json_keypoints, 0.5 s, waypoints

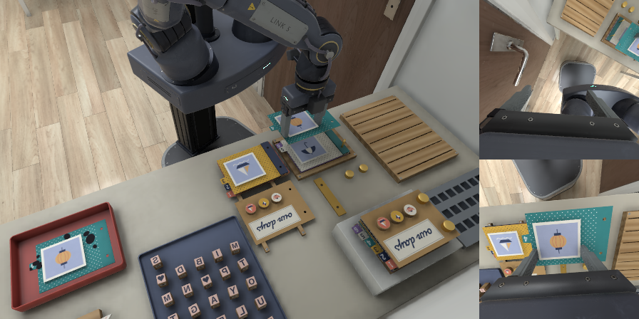R 426 -96 107, 4 -2 -100, 35 94 0, 83. L 273 269 355, 0 0 -100, 0 -100 0, 110. Base. Camera 677 -570 668, -41 42 -81, 71 70 1
{"right": {"points": [421.6, -94.2, 227.0, 408.4, -144.4, 107.2, 444.0, -47.9, 107.0]}, "left": {"points": [273.4, 269.2, 475.4, 273.2, 203.9, 355.5, 273.2, 333.9, 355.3]}, "base": [0.0, 0.0, 0.000]}

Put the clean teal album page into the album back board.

{"right": {"points": [419.7, -97.9, 192.7, 406.3, -143.3, 73.0, 438.5, -56.0, 72.5]}, "left": {"points": [273.3, 269.2, 475.2, 273.2, 204.1, 355.3, 273.2, 334.1, 355.2]}, "base": [0.4, 0.3, 0.001]}
